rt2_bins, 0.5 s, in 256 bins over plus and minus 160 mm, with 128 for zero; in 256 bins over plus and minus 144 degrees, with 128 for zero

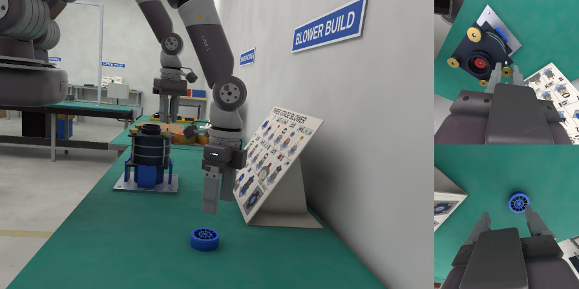R 455 -369 86, -1 0 -100, -71 -70 0, 77. L 441 43 203, 0 0 -100, 95 32 0, 24. Base. Camera 188 -964 326, 38 91 -18, 92 -37 9

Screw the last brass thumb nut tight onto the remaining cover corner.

0 128 128 128 128 128 128 46 129 128 119 128 128 128 255 128 128 128
